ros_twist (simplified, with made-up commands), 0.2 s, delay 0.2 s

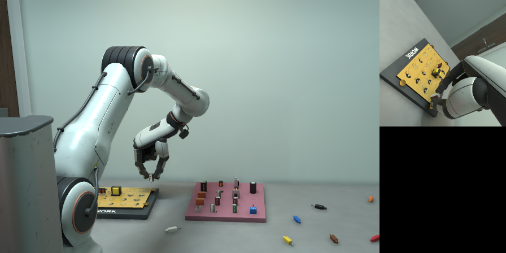R 752 -14 107, 26 6 -96, -4 100 5, 0, tips 30 50 177, 31 83 179, 8 57 91, -14 54 83, -30 53 77. Base. Camera -658 -344 593, 96 14 -23, 13 -99 -3

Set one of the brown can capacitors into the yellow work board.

twist: {linear: {x: -0.003, y: 0.037, z: -0.076}, angular: {x: -0.02, y: 0.03, z: 0.16}}
gripper: {position: 0.000}
thumb: {thumb_x: 0.000, thumb_y: 0.000, thumb_z: 0.000}
index: {index_x: 0.000, index_y: 0.000, index_z: 0.000}
middle: {middle_x: 0.000, middle_y: 0.000, middle_z: 0.000}
ring: {ring_x: 0.000, ring_y: 0.000, ring_z: 0.000}
little: {little_x: 0.000, little_y: 0.000, little_z: 0.000}
cmd_vel: {linear: {x: 0.000, y: 0.000}, angular: {z: 0.00}}
